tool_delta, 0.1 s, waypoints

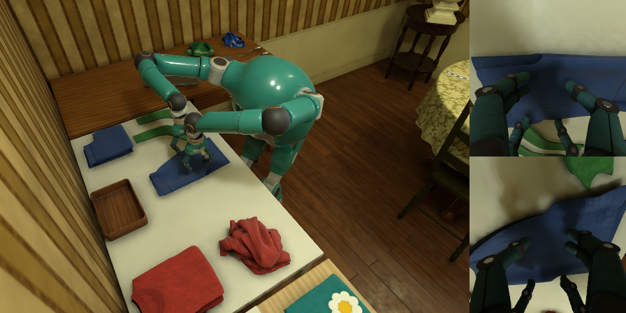R -213 914 965, 6 100 -7, 85 -1 53, 55, tips 0 -37 145, 12 36 146, -12 35 147. L -158 909 867, -5 100 8, -85 0 -53, 55, tips 0 37 145, 12 -36 146, -12 -36 146. Base. Camera 958, 0 71 71, 100 1 0

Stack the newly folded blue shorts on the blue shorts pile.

R501500507500500501501t500500500i500499500m500500500 L501500508501500501501t500500500i500500500m500500500 B500500500
